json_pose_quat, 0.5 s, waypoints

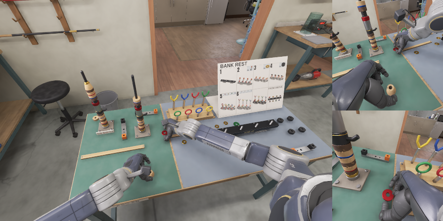R 583 -106 -2, 8 46 -89, 98 -18 0, 24, tips 16 19 106, 16 74 107, 6 44 74, -10 40 66, -21 39 60. L 382 -4 49, -1 -47 -88, -100 0 1, 34, tips 15 -13 125, 15 -81 126, 6 -44 74, -10 -40 66, -21 -39 59. Base. Head -12 45. Camera 113 -17 651, 69 -15 -71, -21 -98 0
{"right": {"position": [0.583, -0.106, -0.002], "rotation": [0.155, -0.746, -0.622, -0.182], "gripper": 0.024, "thumb": [0.016, 0.019, 0.106], "index": [0.016, 0.074, 0.107], "middle": [0.006, 0.044, 0.074], "ring": [-0.010, 0.040, 0.066], "little": [-0.021, 0.039, 0.060]}, "left": {"position": [0.382, -0.004, 0.049], "rotation": [0.173, 0.685, -0.687, 0.169], "gripper": 0.034, "thumb": [0.015, -0.013, 0.125], "index": [0.015, -0.081, 0.126], "middle": [0.006, -0.044, 0.074], "ring": [-0.010, -0.040, 0.066], "little": [-0.021, -0.039, 0.059]}, "base": [0.000, 0.000, 0.000], "head": [-0.208, 0.787]}

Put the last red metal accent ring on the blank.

{"right": {"position": [0.583, -0.105, -0.001], "rotation": [0.157, -0.742, -0.625, -0.185], "gripper": 0.018, "thumb": [0.017, 0.023, 0.106], "index": [0.016, 0.070, 0.107], "middle": [0.007, 0.044, 0.074]}, "left": {"position": [0.382, -0.004, 0.050], "gripper": 0.035, "thumb": [0.015, -0.012, 0.125], "little": [-0.022, -0.039, 0.060]}}
